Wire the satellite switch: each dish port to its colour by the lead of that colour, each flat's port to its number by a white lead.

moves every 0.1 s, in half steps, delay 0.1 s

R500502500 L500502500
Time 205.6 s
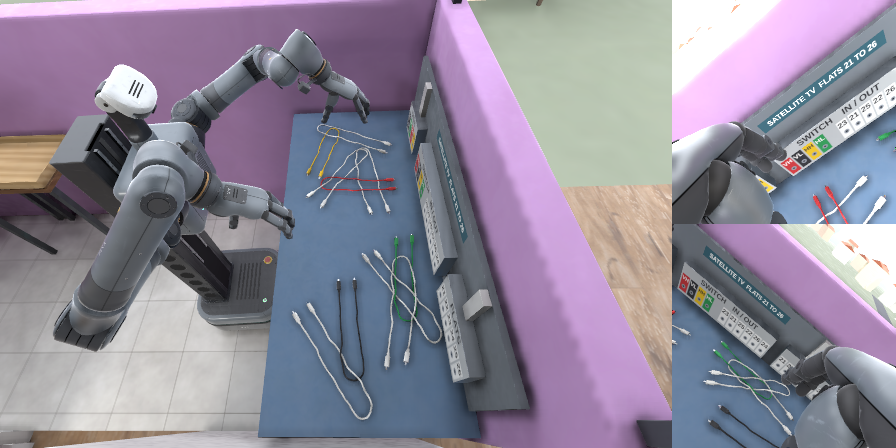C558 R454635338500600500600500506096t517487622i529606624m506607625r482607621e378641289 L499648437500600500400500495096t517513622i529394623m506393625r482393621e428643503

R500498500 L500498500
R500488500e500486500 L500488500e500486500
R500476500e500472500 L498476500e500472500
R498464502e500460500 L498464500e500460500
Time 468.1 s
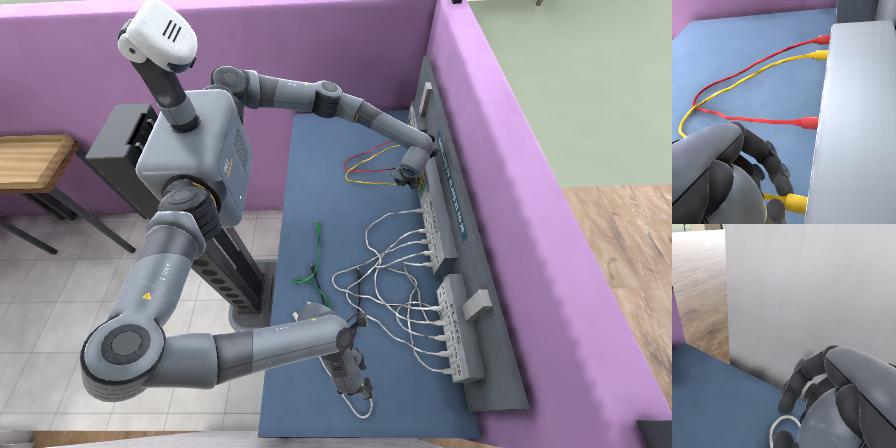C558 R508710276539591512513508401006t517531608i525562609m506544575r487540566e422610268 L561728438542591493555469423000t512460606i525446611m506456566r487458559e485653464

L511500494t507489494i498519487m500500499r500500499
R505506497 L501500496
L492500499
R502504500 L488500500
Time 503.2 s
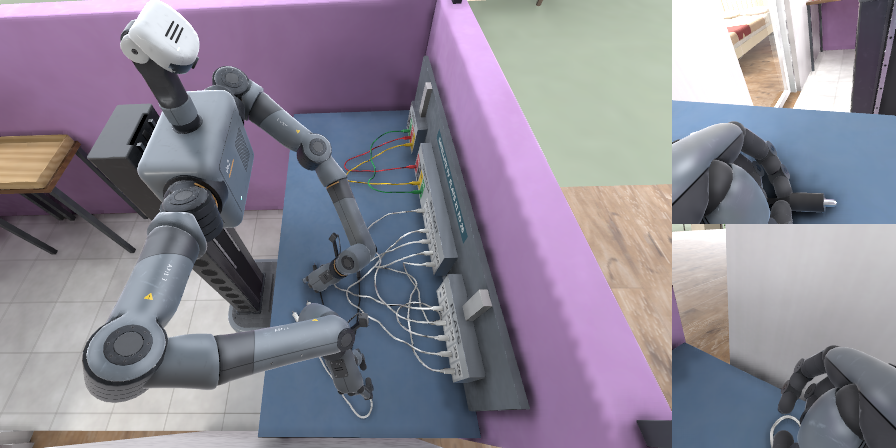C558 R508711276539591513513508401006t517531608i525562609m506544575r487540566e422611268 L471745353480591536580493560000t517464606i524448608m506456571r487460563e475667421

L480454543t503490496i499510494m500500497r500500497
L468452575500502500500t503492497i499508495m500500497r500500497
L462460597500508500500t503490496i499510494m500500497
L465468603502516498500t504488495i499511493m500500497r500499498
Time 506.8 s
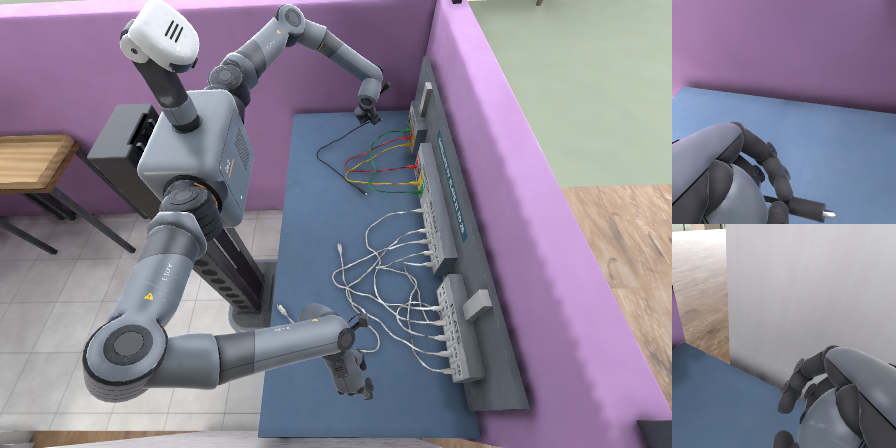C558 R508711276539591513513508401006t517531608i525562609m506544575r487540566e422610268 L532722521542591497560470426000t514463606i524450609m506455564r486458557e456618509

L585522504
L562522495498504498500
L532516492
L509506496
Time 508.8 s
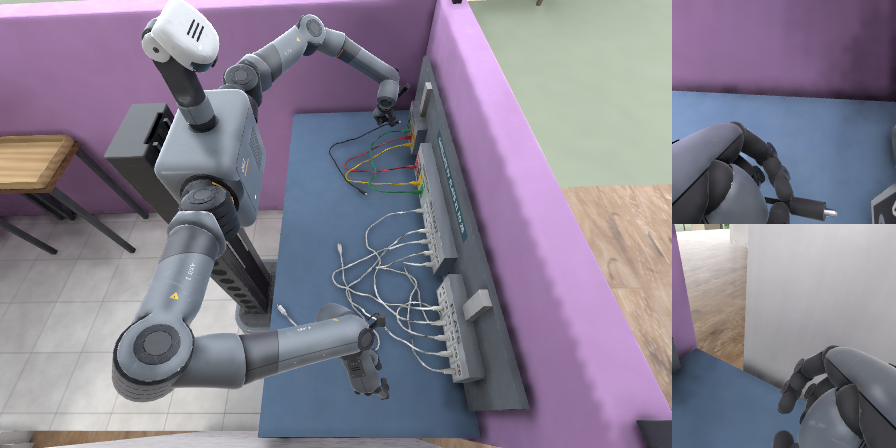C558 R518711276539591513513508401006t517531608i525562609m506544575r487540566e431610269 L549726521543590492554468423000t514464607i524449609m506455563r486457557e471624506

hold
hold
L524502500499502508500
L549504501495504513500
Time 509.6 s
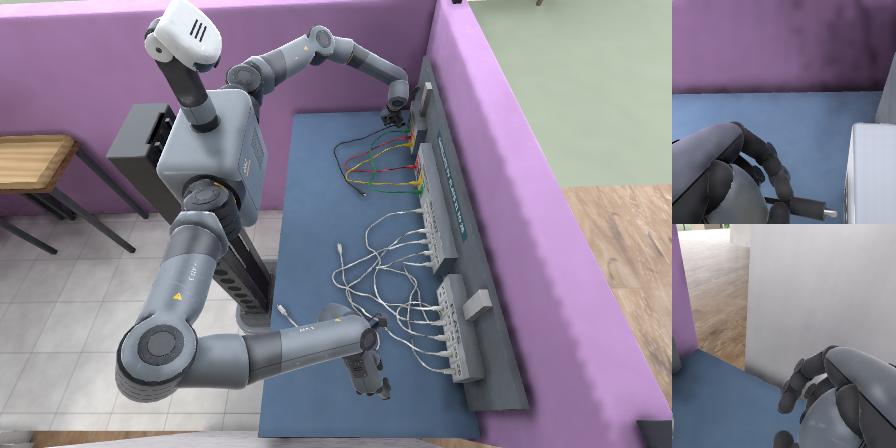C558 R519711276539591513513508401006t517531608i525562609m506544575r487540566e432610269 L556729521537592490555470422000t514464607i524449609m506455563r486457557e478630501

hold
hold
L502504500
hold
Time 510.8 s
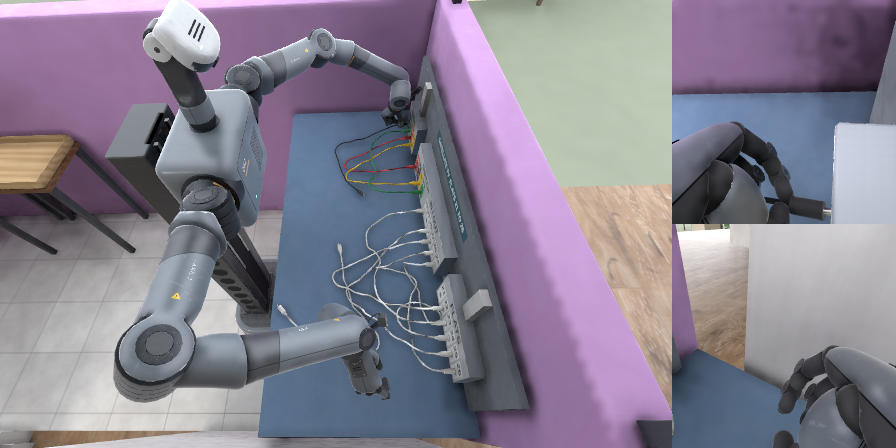C558 R518711276539591513513508401006t517531608i525562609m506544575r487540566e432610269 L558729521536593490555470422000t514464607i524449609m506455564r486457557e479631500

L511498498501502494500t504490496i499510494
L511494498501502492500t504489495i499511493
L513494498501502492500t505488494i499513491
L513496494t506487493i499514490
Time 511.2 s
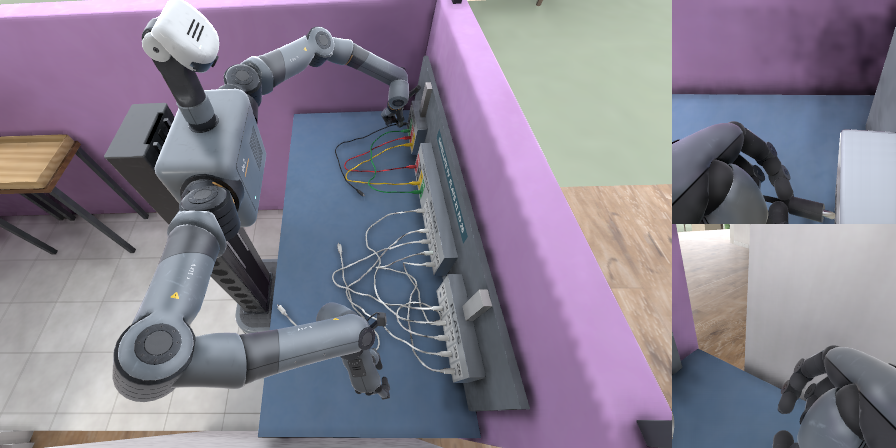C558 R518711276539591513513508401006t517531608i525562609m506544575r487540566e432610269 L558728522540591491553469422000t513463607i524449609m506455564r486457557e478631500

R500504498 Lt506485492i499516488
Li499516489
hold
L512498492
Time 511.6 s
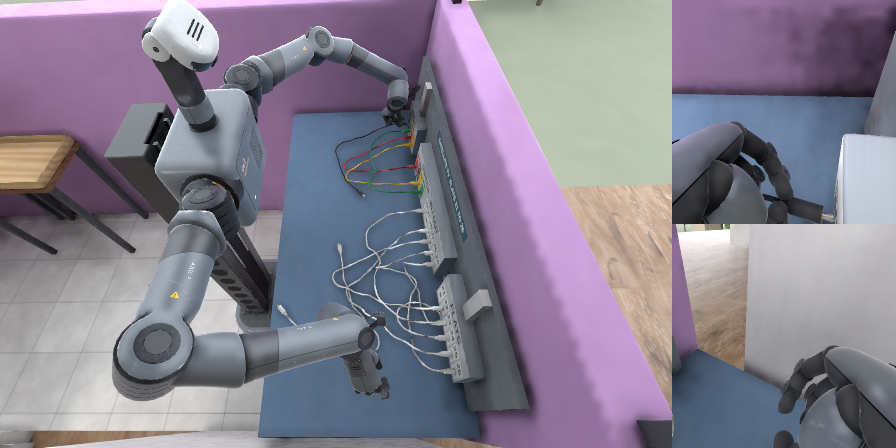C558 R518710276539591513513508401006t517531608i525562609m506544575r487540566e432610269 L558728522541591491553468421000t513461607i524449609m506455564r486457557e478630501

L503500494496502497500
R502502500 L492500499494500499500
R502502502 L485504503492500499500
L487506502492500499500t508488494i499514490
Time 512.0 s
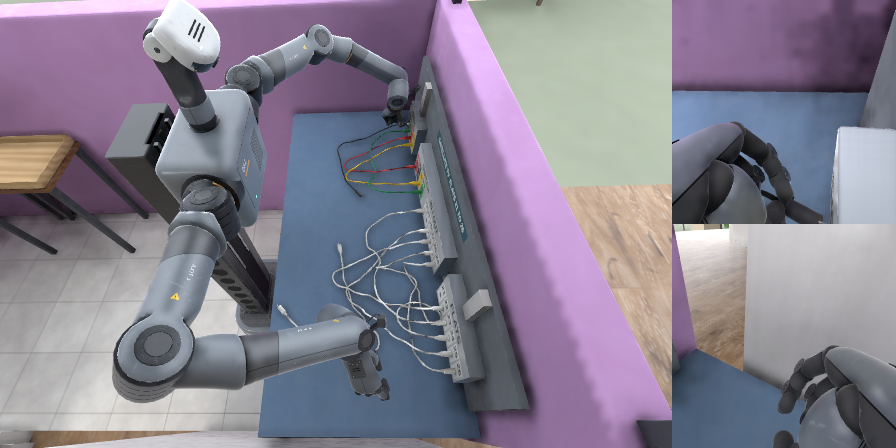C558 R518711275539591512513508401006t517531608i525562609m506544575r487540566e432610268 L558727520542590488552465422000t512461606i524450609m506455564r486457557e477629501

R502502502 L489506504t507492497i499510493m500500499
L496504501498500500500t506494498i499508495
L498502502i499508494
hold
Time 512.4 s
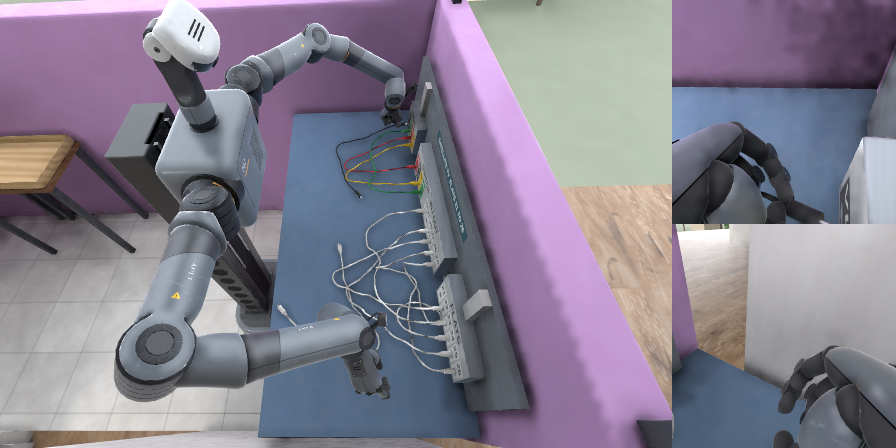C558 R518711276539591512513508401006t517531608i525562609m506544575r487540566e432610268 L557728521543589485552462423000t512462607i524450610m506455563r486457557e475629503

L500502500
L500500500500498500500
R498502498 L494496499499490494500
R498502498 L488490500497480485500
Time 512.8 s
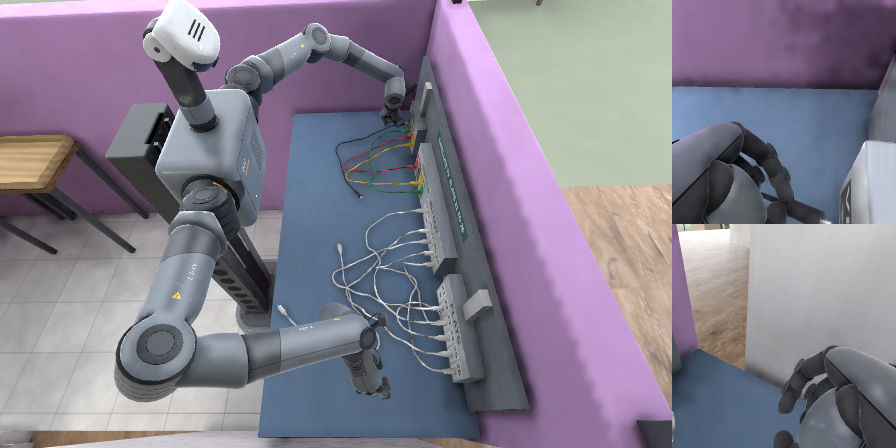C558 R518711276539591513513508401006t517531608i525562609m506544575r487540566e432610269 L556728521543589486553462424000t512462607i524450610m506455563r486457557e475629503

L488488500497478483500
L492488501498482487500
L498494502499488494500
hold
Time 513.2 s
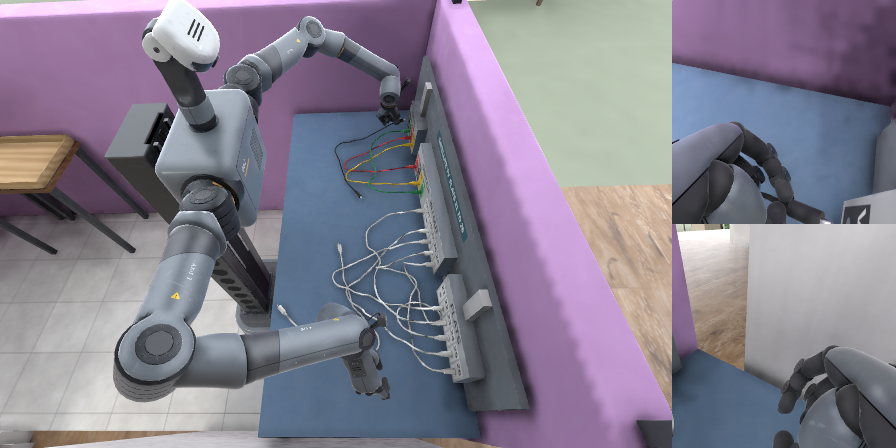C558 R518711276539591513513508401006t517531608i525562609m506544575r487540566e432610269 L554725521554584491559455433000t512462607i524450610m506455563r486457557e471626506

hold
hold
L504514499505500515500
L510524500511498530500
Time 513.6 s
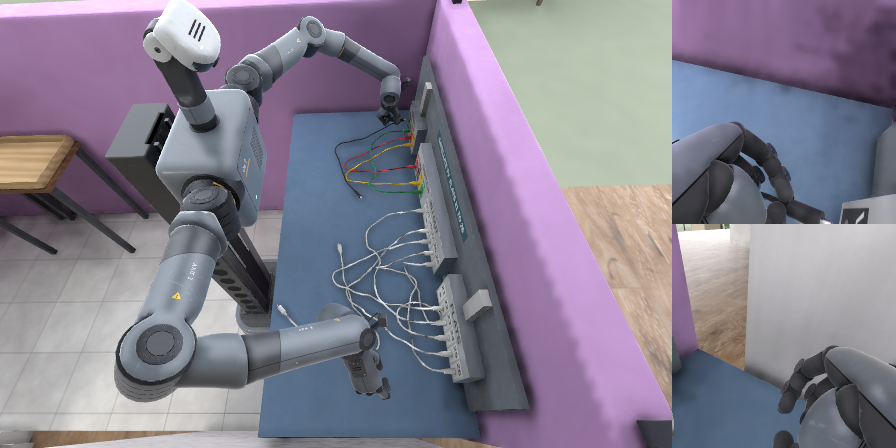C558 R518711276539591513513508401006t517531608i525562609m506544575r487540566e432610269 L555725522553584492560456433000t512462607i524450610m506455563r486457557e471626506

L513526498508498524500t506492496i499509493m500500501
L509524498t506493497i499508494
L502516500
L498508502
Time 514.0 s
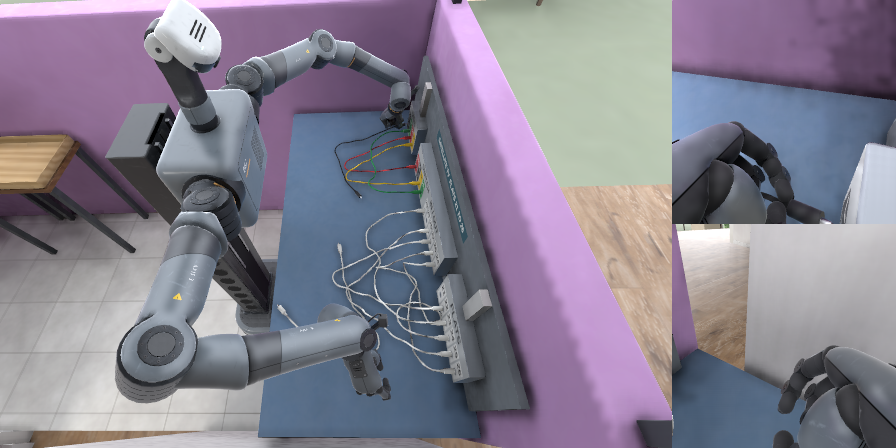C558 R519711275539591513513508401006t517531608i525562609m506544575r487540566e432610269 L557730521541591496566468432000t512462607i524450610m506455564r486457557e479632500

hold
hold
hold
hold
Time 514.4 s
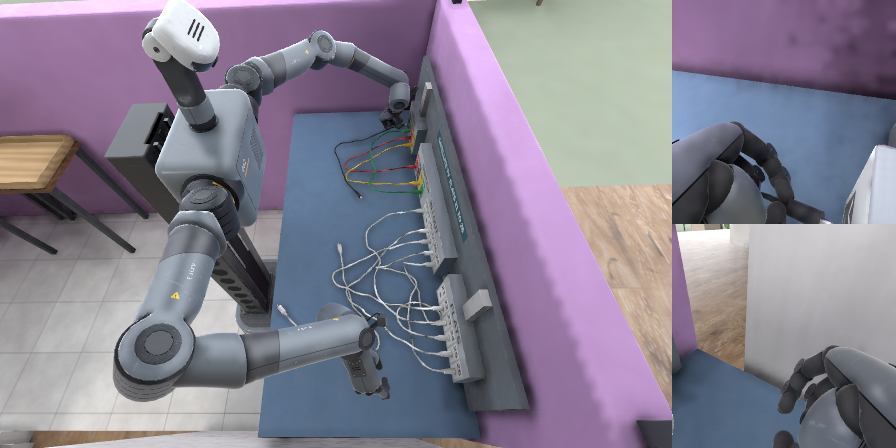C558 R518711276539591513513508401006t517531608i525562609m506544575r487540566e432610269 L556731521541591496566467432000t512462607i524450610m506455564r486457557e479633499

hold
hold
L500488498495496483500
L503478496491492470500
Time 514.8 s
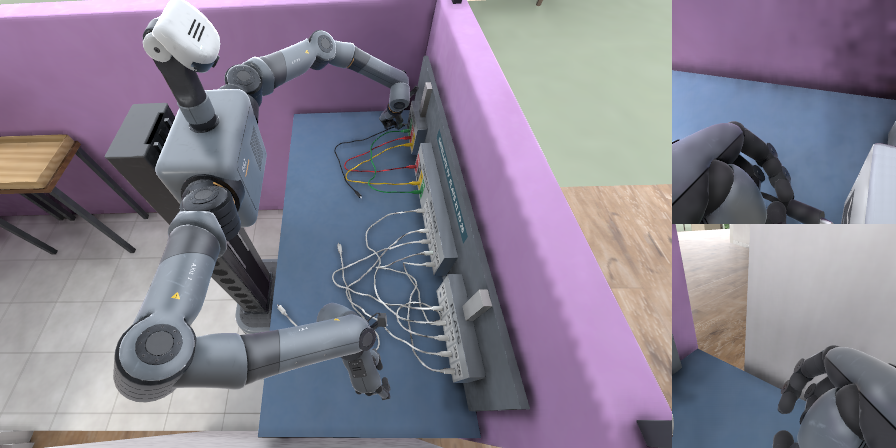C558 R518711276539591513513508401006t517531608i525562609m506544575r487540566e432610269 L556730521543590496566466432000t512462607i524450610m506455564r486457557e479633499

L504482499492494476500i499509493
L506494499i499508494
R500502500 L510500500
L513504498
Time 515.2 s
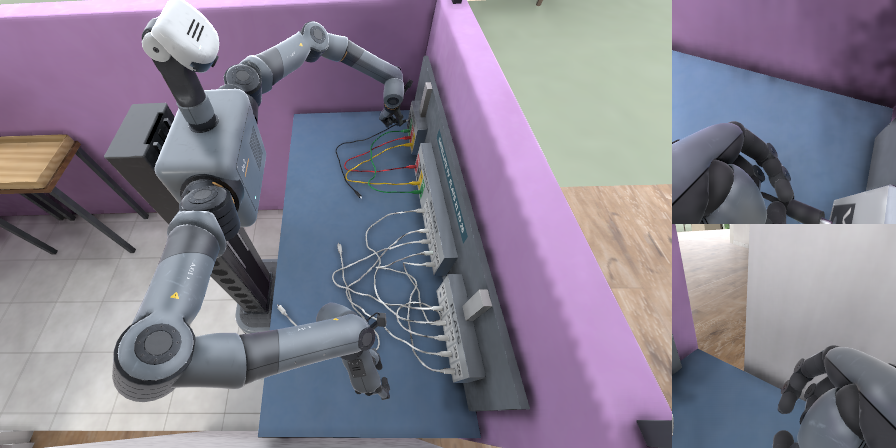C558 R518711276539591513513508401006t517531608i525562609m506544575r487540566e432610269 L558727521555583494562454436000t512462607i524450610m506455564r486457557e474629504

L510506500
Li499509493
L504504501t507491496i499511492
L506506501t507489495i499512491
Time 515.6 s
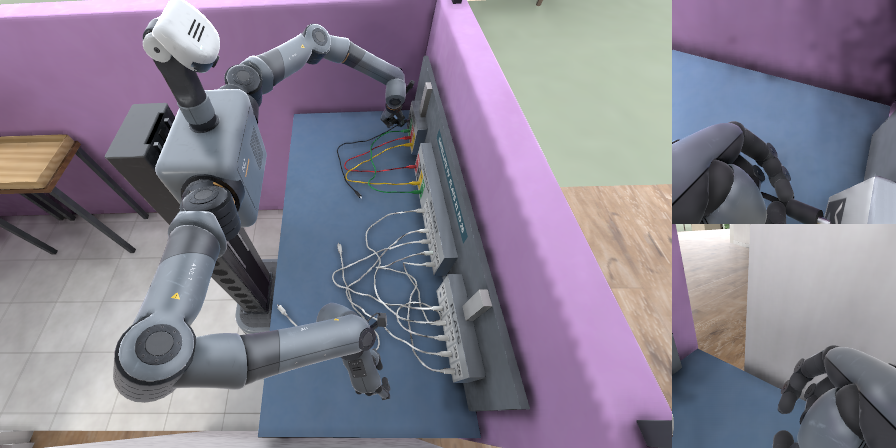C558 R518711276539591513513508401006t517531608i525562609m506544575r487540566e432610269 L559727521555584494563455437000t512462607i524450610m506455564r486457557e475630503

L506508499t507488494i499513490
L506508499t508486493i499514489
Lt508485492i499516487
hold
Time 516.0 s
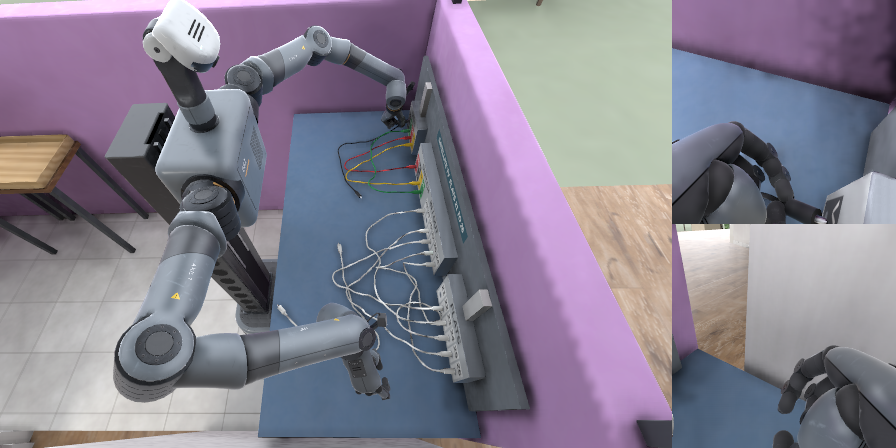C558 R518711276539591513513508401006t517531608i525562609m506544575r487540566e432610269 L560729521555584494562455436000t512461607i524450610m506455564r486457557e476631503

hold
hold
hold
hold
L506498499
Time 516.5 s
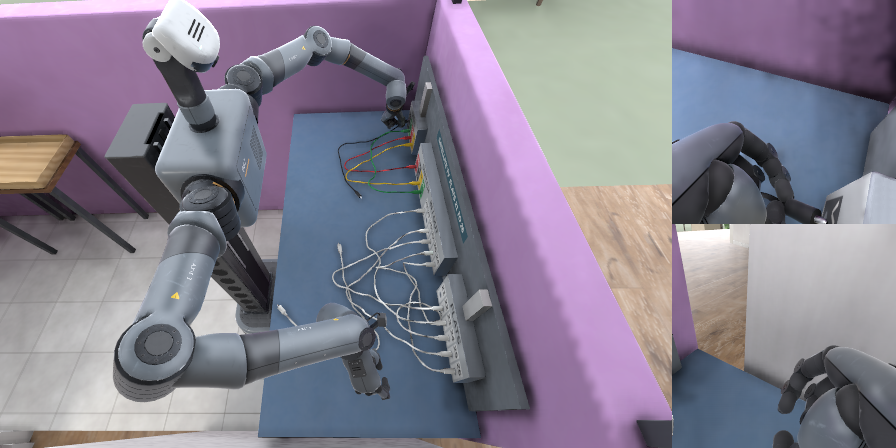C558 R518711276539591513513508401006t517531608i525562609m506544575r487540566e432610269 L560729521555583494562455437000t511461607i524450610m506455564r486457557e476631502

L509496498
L511496498
L513498498
L513500496
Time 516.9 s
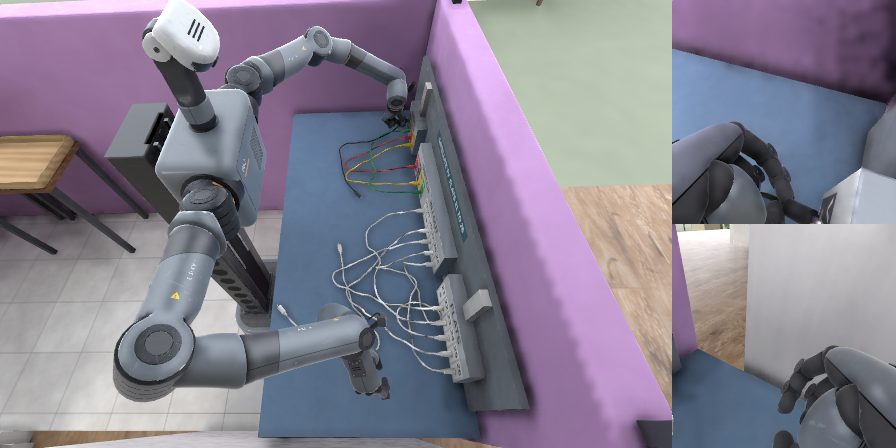C558 R518711276539591513513508401006t517531608i525562609m506544575r487540566e432610269 L561728521555583494562455436000t511460607i524451609m506455564r486457557e477631502

L511502496
L511500498
L508500499
L507500497
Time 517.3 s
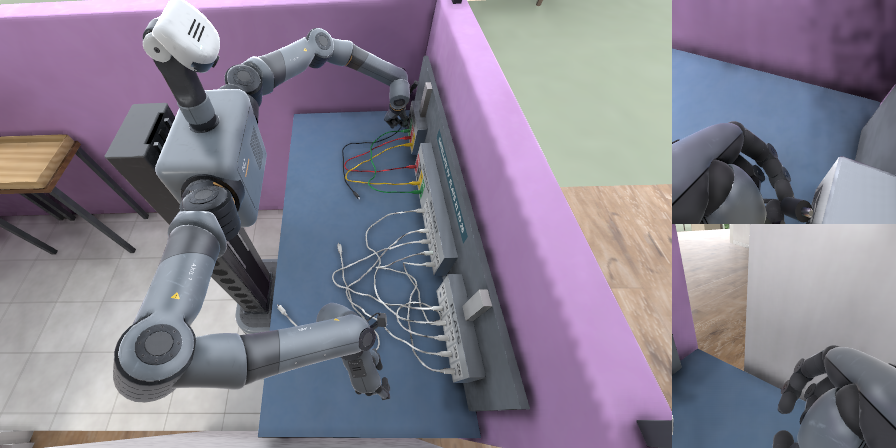C558 R518711276539591513513508401006t517531608i525562609m506544575r487540566e432610269 L563728520555583494562455436000t511460606i524451609m506455564r486457557e478632501

L503502496
L494504499
L483504503
L479504504t507490496i499512491m500500499
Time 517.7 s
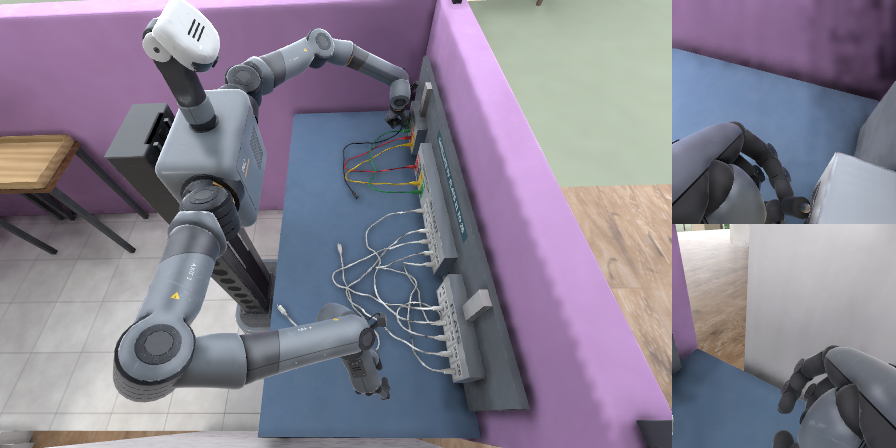C558 R518711276539591513513508401006t517531608i525562609m506544575r487540566e432610269 L563727520555583494562454436000t511460606i524451609m506455564r486457557e478632501

L481502505t507494498i500508494
L487502504
hold
hold
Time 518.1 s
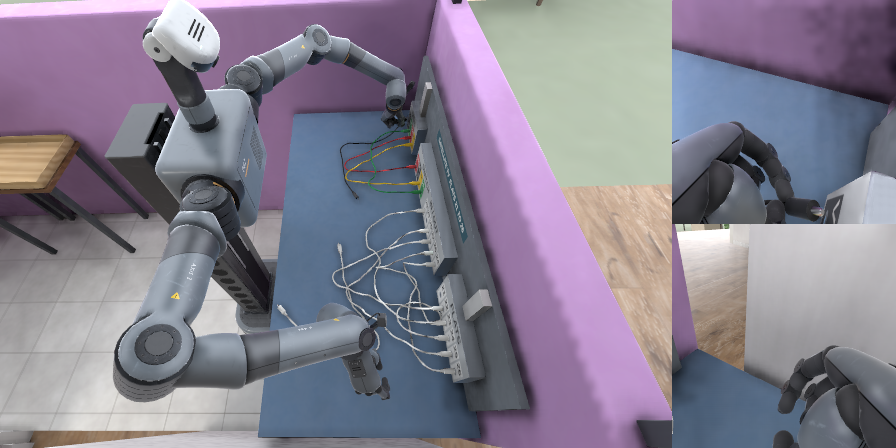C558 R518711276539591512513508401006t517531608i525562609m506544575r487540566e432610269 L559728521555583494562454436000t513460606i524450610m506455563r486457557e476630503

hold
hold
L490502500
L480500498
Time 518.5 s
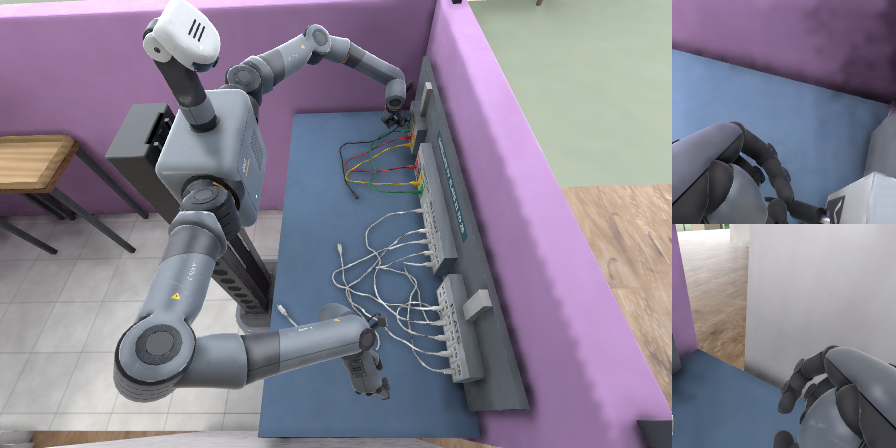C558 R518711276539591513513508401006t517531608i525562609m506544575r487540566e432610269 L559728521555584494562455436000t513460607i524451610m506455563r486457557e476630503

L476494500
L476488500
L484490501e491480506
hold
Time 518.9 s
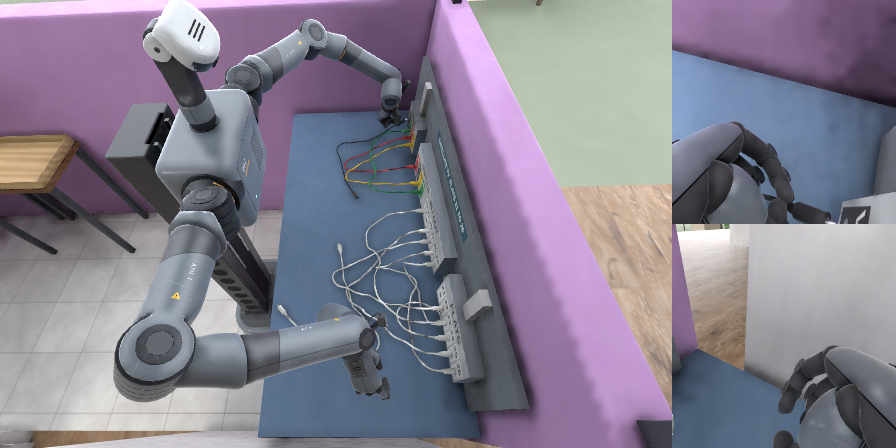C558 R518711276539591513513508401006t517531608i525562609m506544575r487540566e432610269 L555726521555583494562455436000t513460607i524451610m506455563r486457557e472627506

hold
hold
hold
hold
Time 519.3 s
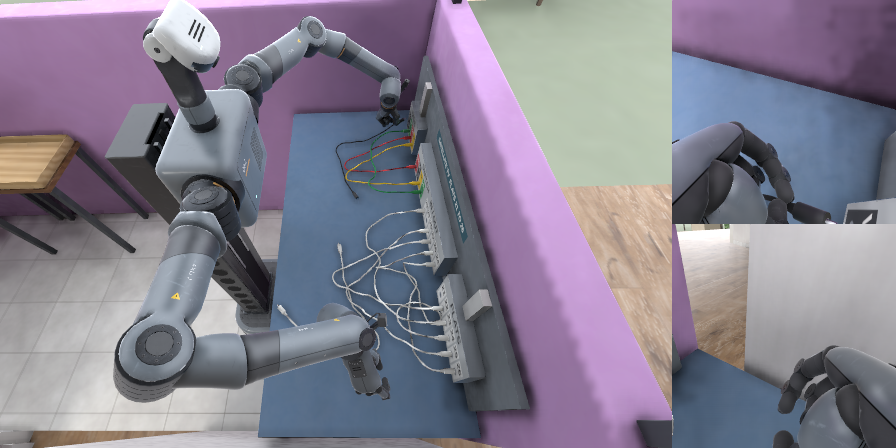C558 R518711276539591513513508401006t517531608i525562609m506544575r487540566e432611269 L554726521555584494562455436000t513460607i524451610m506455563r486457557e472626506

L502502500497500493500
L504502503494502487500
L502510502496502489500
L502518500
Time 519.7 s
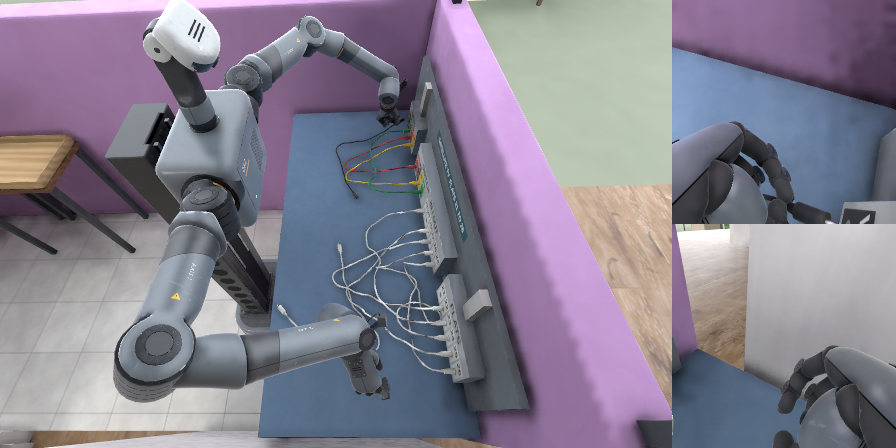C558 R518711276539591513513508401006t517531608i525562609m506544575r487540566e432611269 L555726521558581492560451437000t513460607i524451610m506455563r486457557e470625507

L502516500
L502510500
hold
hold
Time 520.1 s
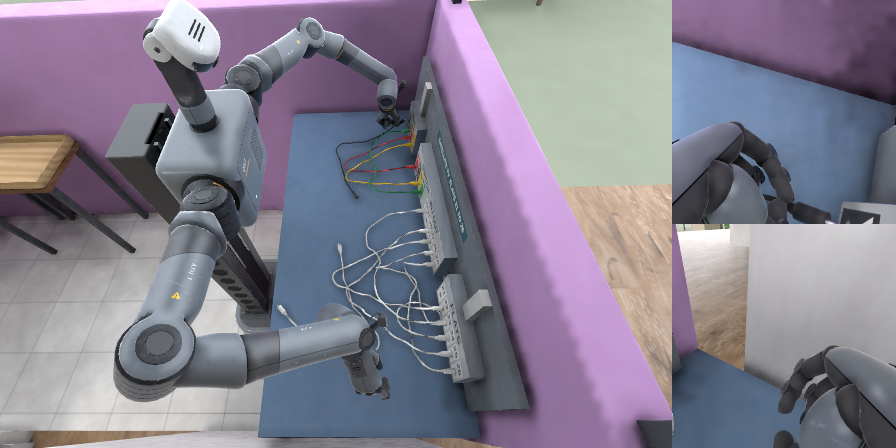C558 R518711276539591513513508401006t517531608i525562609m506544575r487540566e432611269 L555728521560580492559449437000t513460607i524451610m506455563r486457557e471627507

hold
L502496500
L504492501
L508494501
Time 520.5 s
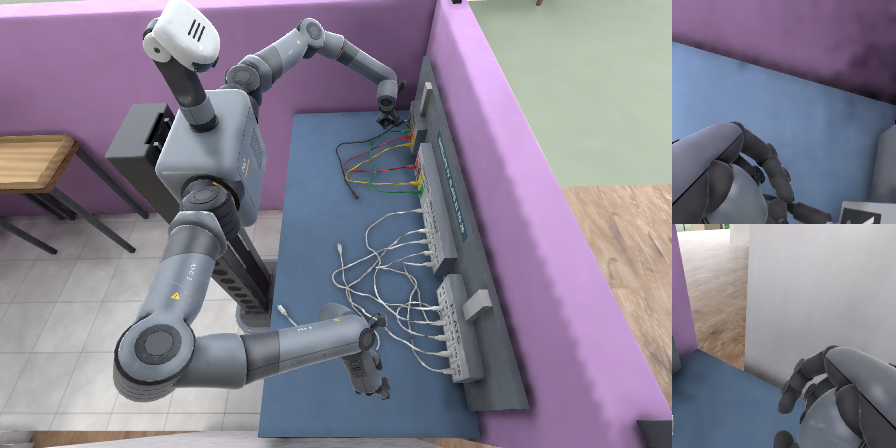C558 R518711276539591513513508401006t517531608i525562609m506544575r487540566e432611269 L555728521560580492559449437000t513460607i524451610m506455563r486457557e471627507

L510500500
L510502500
L510502500
L508506499
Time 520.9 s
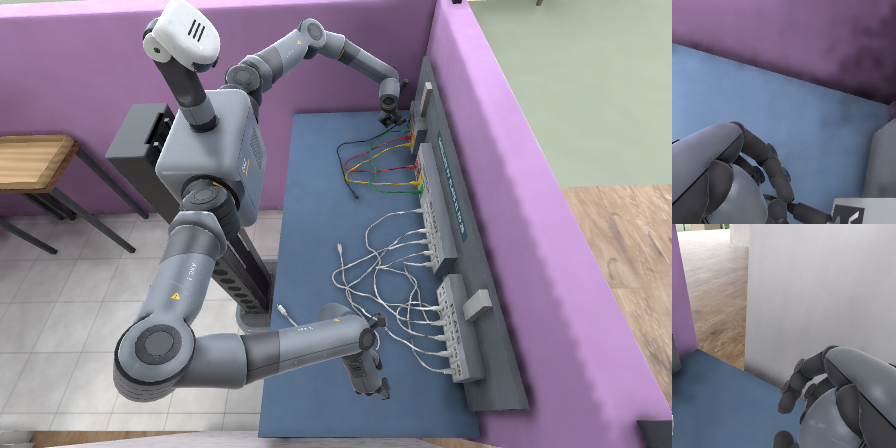C558 R518711276539591513513508401006t517531608i525562609m506544575r487540566e432611269 L557727521560580491559449437000t513460607i524451610m506455563r486457557e472627506

L506510499
L504510499
L504510499
hold
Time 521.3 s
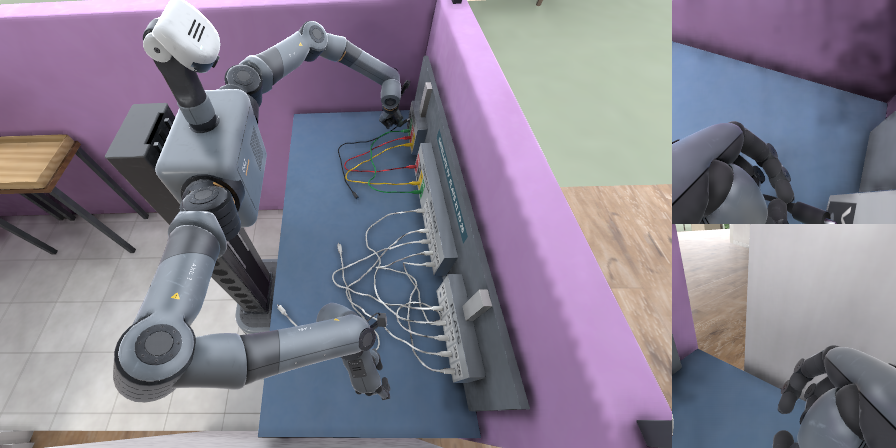C558 R518711276539591513513508401006t517531608i525562609m506544575r487540566e432611269 L559728521560580491559449437000t513460607i524451610m506455563r486457557e473629505

hold
hold
hold
hold
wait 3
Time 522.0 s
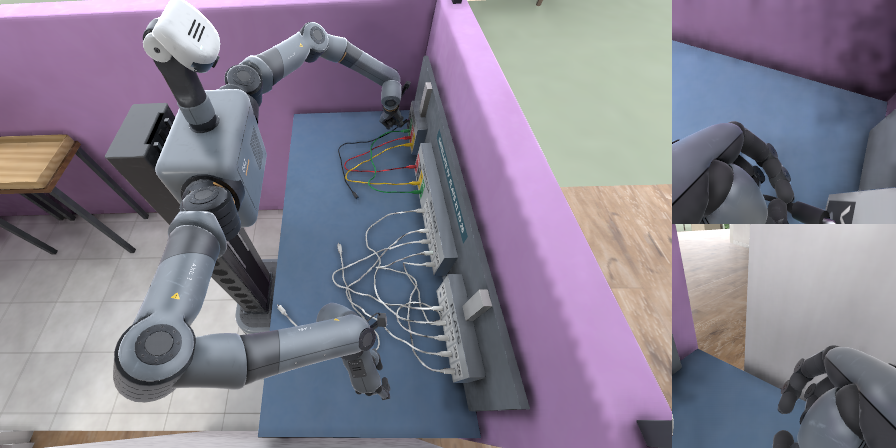C558 R518711276539591513513508401006t517531608i525562609m506544575r487540566e432611269 L559729521560580492559449437000t513460607i524451610m506455563r486457557e473629505

hold
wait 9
L494502499
L486502499
L482502501
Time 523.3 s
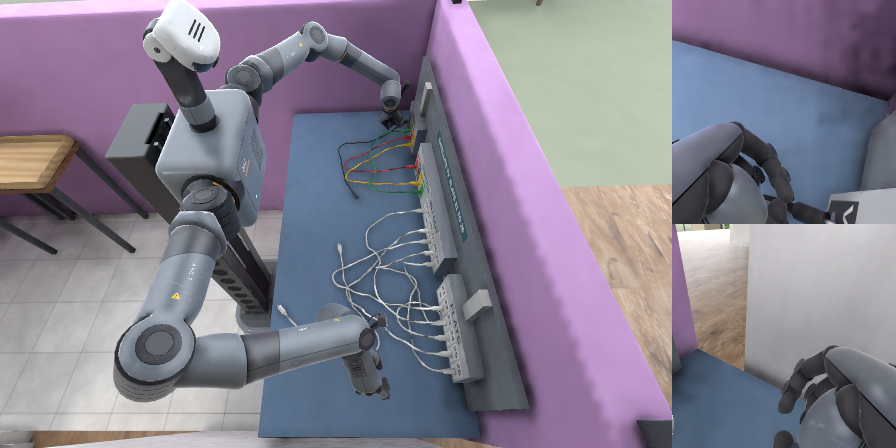C558 R518711276539591513513508401006t517531608i525562609m506544575r487540566e432611269 L558729521560580491559449437000t513460607i524451610m506455563r486457557e473629505

L482502499
hold
L496502501
hold
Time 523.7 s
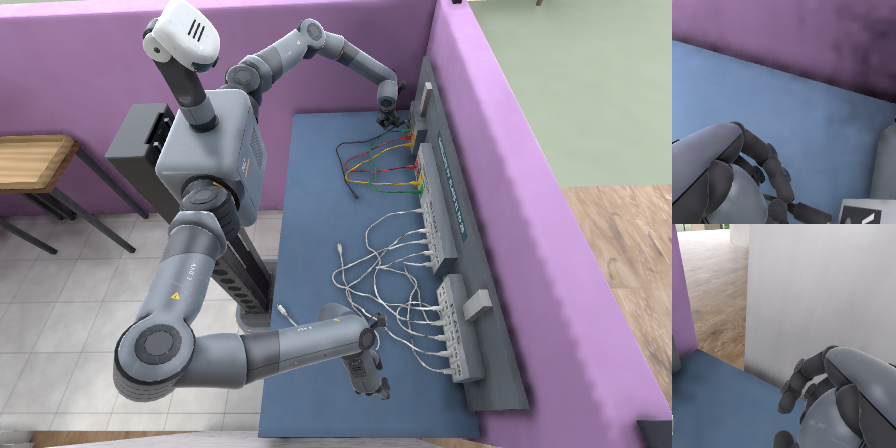C558 R518711276539591513513508401006t517531608i525562609m506544575r487540566e432611269 L555729521560579492559449437000t513460607i524451610m506455563r486457557e471627507

hold
L502496502
L504492503
L506494503
L508498501
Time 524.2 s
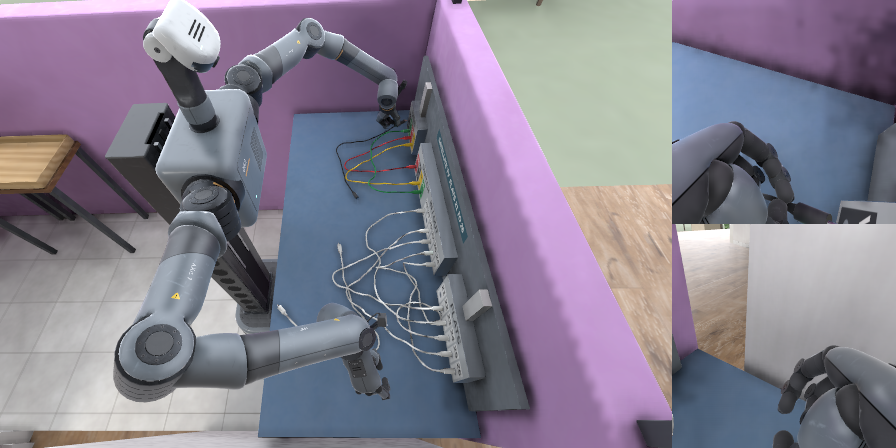C558 R518711276539591513513508401006t517531608i525562609m506544575r487540566e432611269 L556728521560580491559449437000t513460607i524451610m506455563r486457557e471627507

L512502500
L513502498
L509504498
L504506499
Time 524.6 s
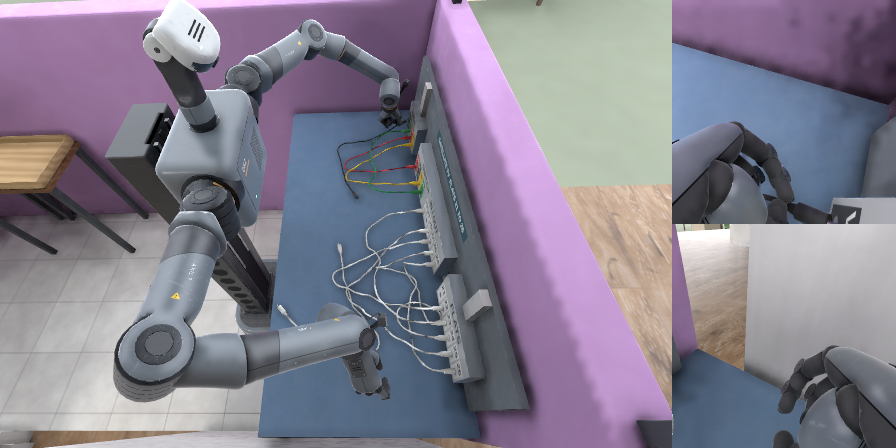C558 R518711276539591513513508401006t517531608i525562609m506544575r487540566e432611269 L558727521560580491559449437000t513460607i524451610m506455563r486457557e472628506

L505508497
L505508497
hold
hold
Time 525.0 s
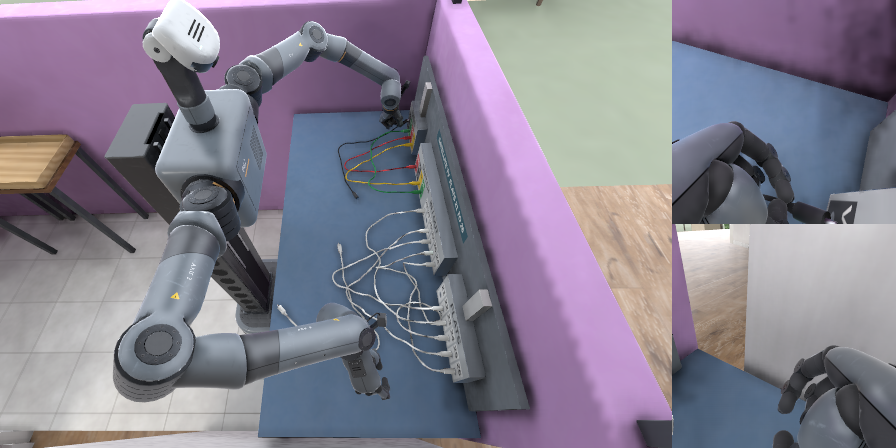C558 R518711276539591513513508401006t517531608i525562609m506544575r487540566e432611269 L559728521560580491559449437000t513460607i524451610m506455563r486457557e473629505

hold
hold
hold
L502502500
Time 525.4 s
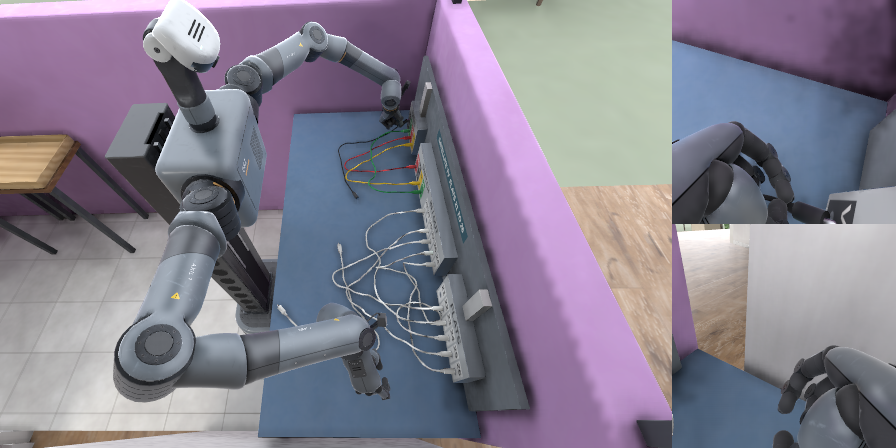C558 R518711276539591513513508401006t517531608i525562609m506544575r487540566e432611269 L559728521560580492559449437000t513460607i524451610m506455563r486457557e473629505

hold
hold
hold
hold
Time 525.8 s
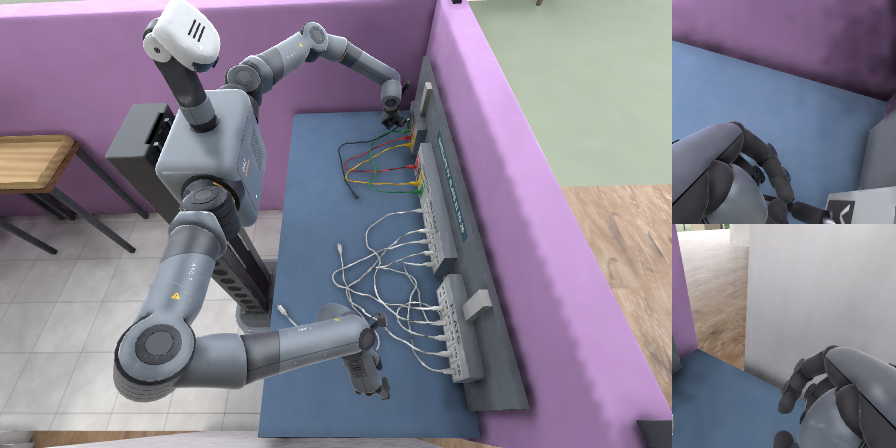C558 R518711276539591513513508401006t517531608i525562609m506544575r487540566e432611269 L559728521560580492559449437000t513460607i524451610m506455563r486457557e473629505

hold
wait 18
L504504501
L508506499
L512506500
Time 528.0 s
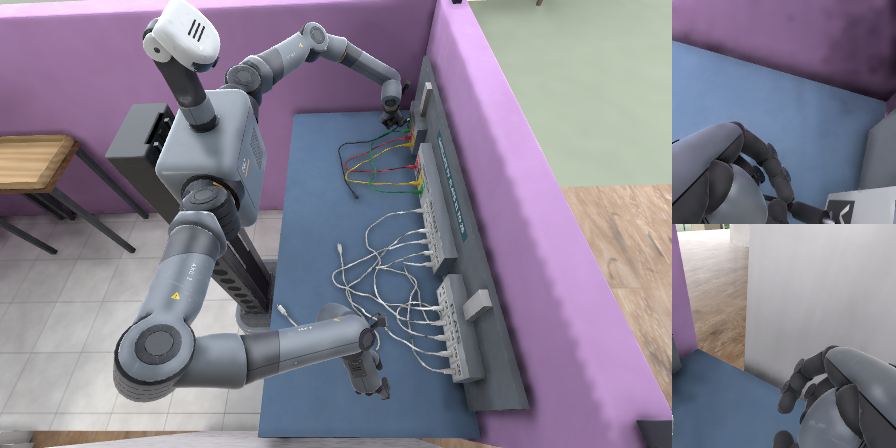C558 R518711276539591513513508401006t517531608i525562609m506544575r487540566e432611269 L559729521560580492559449437000t514460607i524451610m506455563r486457557e473629505

L512506500
L510504500
L510504500
L510502500
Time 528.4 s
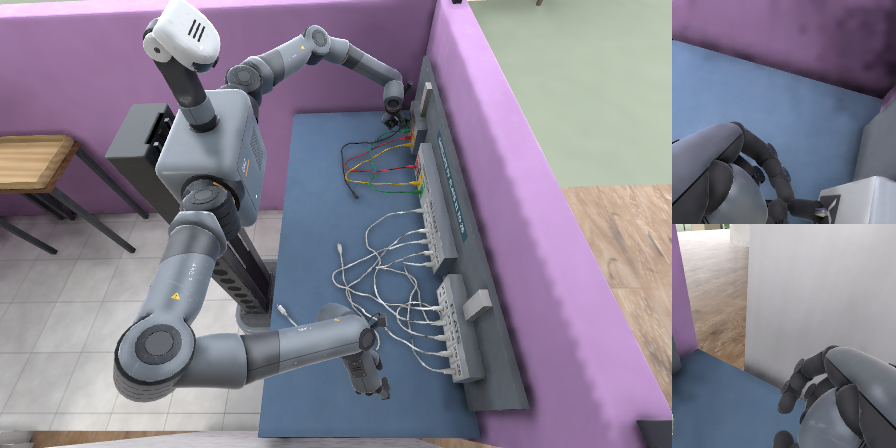C558 R518711276539591513513508401006t517531608i525562609m506544575r487540566e432611269 L562729521560580491559449437000t514460607i524451610m506455563r486457557e475631503

L511502498
L513502498
L513502498
L509502498
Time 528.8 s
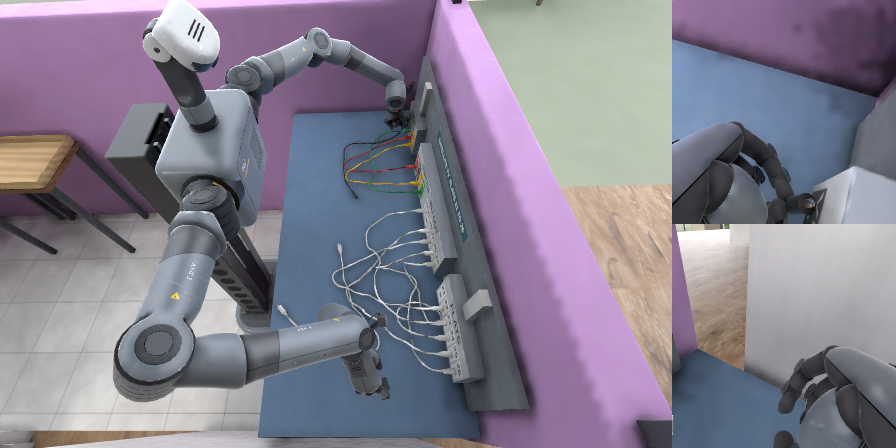C558 R518711276539591513513508401006t517531608i525562609m506544575r487540566e432611269 L564729521560580492559449437000t514460607i524451610m506455563r486457557e476632502

L503502496i499509493m500500501
L490502498t505491496i499510492
L479502502t505490495i499512491
L475504505t504494497i499508494
